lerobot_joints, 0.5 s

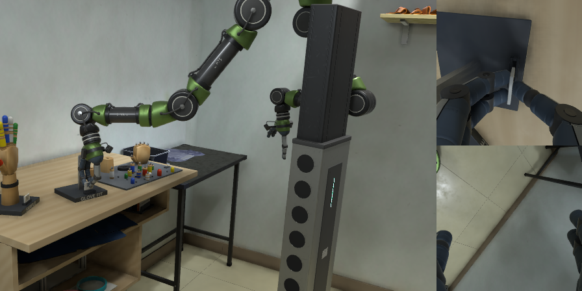R joints -1 -45 139 0 -107 36, 208 -269 134, 33 -37 -87, 76 -43 48, 126, tips 0 -75 146, 12 74 147, -12 74 147. L joints 36 27 59 -18 -108 -41, 496 545 60, 20 -2 -98, -98 4 -20, 0, tips 0 10 145, 12 -6 147, -12 -6 146. Torso joints 827. Base. Camera -730 1457 552, 58 -79 -22, -79 -60 7
{"right_j1.pos": -1.1, "right_j2.pos": -44.8, "right_j3.pos": 138.7, "right_j4.pos": 0.2, "right_j5.pos": -107.5, "right_j6.pos": 35.8, "right_grip.pos": 100, "right_thumb_x.pos": 0.0, "right_thumb_y.pos": -74.9, "right_thumb_z.pos": 145.6, "right_index_x.pos": 11.5, "right_index_y.pos": 73.7, "right_index_z.pos": 146.7, "right_middle_x.pos": -11.5, "right_middle_y.pos": 73.7, "right_middle_z.pos": 146.7, "left_j1.pos": 36.4, "left_j2.pos": 27.5, "left_j3.pos": 58.8, "left_j4.pos": -18.2, "left_j5.pos": -108.3, "left_j6.pos": -41.5, "left_grip.pos": 0, "left_thumb_x.pos": 0.0, "left_thumb_y.pos": 10.3, "left_thumb_z.pos": 144.9, "left_index_x.pos": 11.5, "left_index_y.pos": -6.2, "left_index_z.pos": 146.5, "left_middle_x.pos": -11.5, "left_middle_y.pos": -6.2, "left_middle_z.pos": 146.4, "t1.pos": 826.7, "forward.pos": 0.0, "left.pos": 0.0, "turn_left.pos": 0.0}

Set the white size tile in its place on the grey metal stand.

{"right_j1.pos": -1.1, "right_j2.pos": -44.8, "right_j3.pos": 138.7, "right_j4.pos": 0.2, "right_j5.pos": -107.5, "right_j6.pos": 35.8, "right_grip.pos": 100, "right_thumb_x.pos": 0.0, "right_thumb_y.pos": -74.8, "right_thumb_z.pos": 145.6, "right_index_x.pos": 11.5, "right_index_y.pos": 73.6, "right_index_z.pos": 146.8, "right_middle_x.pos": -11.5, "right_middle_y.pos": 73.6, "right_middle_z.pos": 146.8, "left_j1.pos": 34.4, "left_j2.pos": 31.4, "left_j3.pos": 51.2, "left_j4.pos": -20.6, "left_j5.pos": -109.5, "left_j6.pos": -39.4, "left_grip.pos": 0, "left_thumb_x.pos": 0.0, "left_thumb_y.pos": 3.8, "left_thumb_z.pos": 142.1, "left_index_x.pos": 11.5, "left_index_y.pos": 0.6, "left_index_z.pos": 143.6, "left_middle_x.pos": -11.5, "left_middle_y.pos": -0.3, "left_middle_z.pos": 144.2, "t1.pos": 826.6, "forward.pos": -0.1, "left.pos": 0.0, "turn_left.pos": 0.0}
